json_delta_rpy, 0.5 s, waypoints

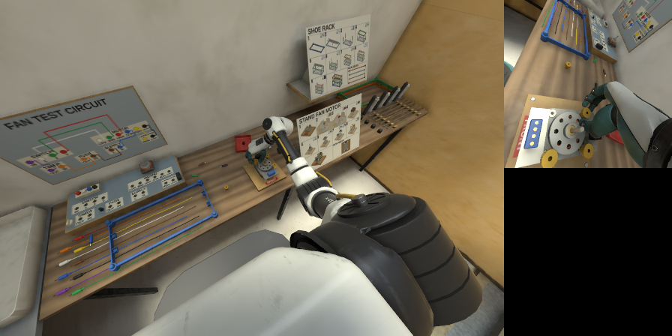R 488 -303 891, 0 -1 -100, 42 91 -1, 22, tips 14 29 124, 24 67 125, 6 65 125, -10 41 57, -22 41 52. Base. Head -29 55. Camera 54 -38 1553, 50 -28 -82, -49 -87 0

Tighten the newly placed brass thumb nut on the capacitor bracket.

{"arm": {"position": {"x": 1.6, "y": 1.2, "z": 1.3}, "rotation": {"roll": 0.7, "pitch": -0.1, "yaw": 42.6}, "grip": 0.24, "thumb": {"thumb_x": -0.2, "thumb_y": -0.5, "thumb_z": 0.1}, "index": {"index_x": 0.0, "index_y": 0.1, "index_z": 0.0}, "middle": {"middle_x": 0.0, "middle_y": 0.0, "middle_z": 0.2}, "ring": {"ring_x": -0.1, "ring_y": -0.2, "ring_z": 0.6}, "little": {"little_x": 0.2, "little_y": 0.0, "little_z": 0.0}}, "base": {"forward": 0.0, "left": -0.1, "turn_left": 0.0}}
